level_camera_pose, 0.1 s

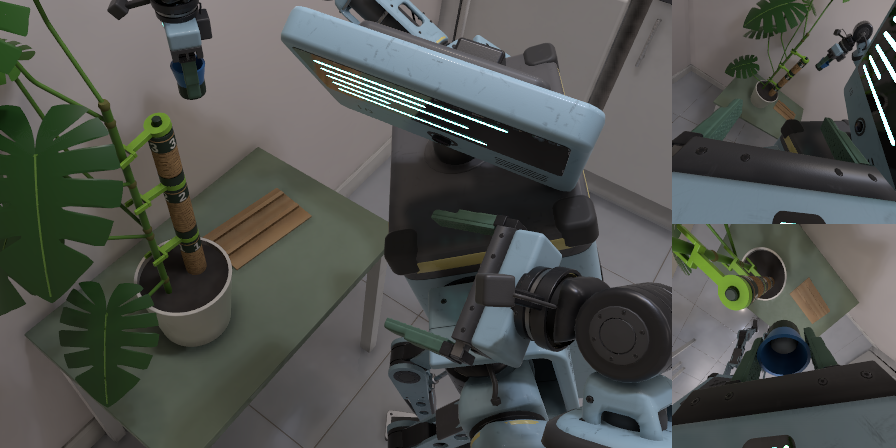R -230 633 831, 0 100 -1, -31 1 95, 55. L 96 502 352, -67 47 58, 41 -41 81, 110. Base. Camera 1226, 1 77 64, 100 -2 0
R443658458500600499469501595055 L524625338433547558541459581110 B500500500

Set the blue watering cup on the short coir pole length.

R433655454499600499468501595050
